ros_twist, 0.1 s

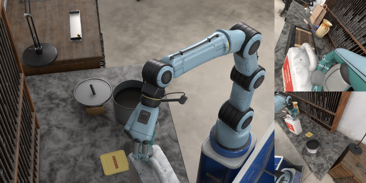R 321 599 263, 0 0 -100, -21 98 0, 42, tips 17 25 148, 29 85 150, 6 85 149, -12 51 67, -26 49 61. Camera -149 1245 1378, 42 -54 -72, -80 -60 -2

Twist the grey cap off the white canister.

twist: {linear: {x: 0.000, y: 0.000, z: 0.000}, angular: {x: -0.03, y: -0.04, z: -0.81}}
gripper: {position: 0.046}
thumb: {thumb_x: 0.000, thumb_y: -0.021, thumb_z: 0.000}
index: {index_x: 0.000, index_y: 0.031, index_z: 0.010}
middle: {middle_x: 0.000, middle_y: 0.031, middle_z: 0.010}
ring: {ring_x: 0.000, ring_y: 0.000, ring_z: 0.000}
little: {little_x: 0.000, little_y: 0.000, little_z: 0.000}
